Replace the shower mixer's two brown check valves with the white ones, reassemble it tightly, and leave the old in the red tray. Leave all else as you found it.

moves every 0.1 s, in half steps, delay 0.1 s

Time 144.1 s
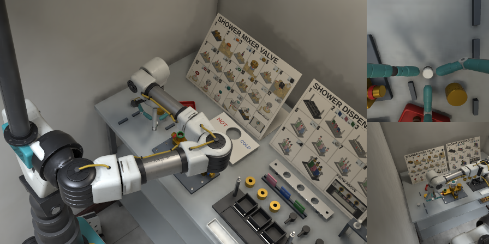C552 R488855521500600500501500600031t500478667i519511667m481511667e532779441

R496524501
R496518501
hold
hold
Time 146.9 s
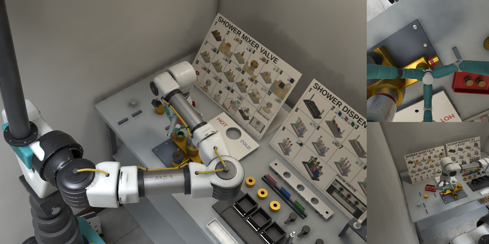C552 R510838501499600501536500593015t500487666i512507666m488507666e538771413

hold
R499502496500500498500
hold
hold
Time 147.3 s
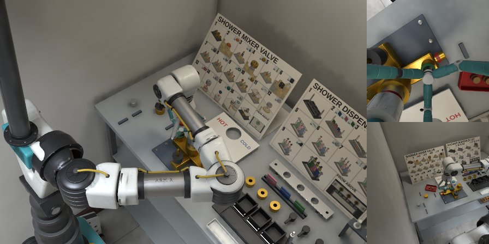C552 R512839499499600500537500593015t500487666i512507666m488507666e538772411

hold
R496502501
R494506501
R494512501
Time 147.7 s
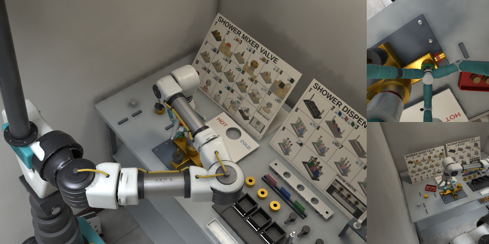C552 R512839499500600500537500593015t500487666i512507666m488507666e538772411

R494514501e500502498
R496516501
R498512500
R498512500
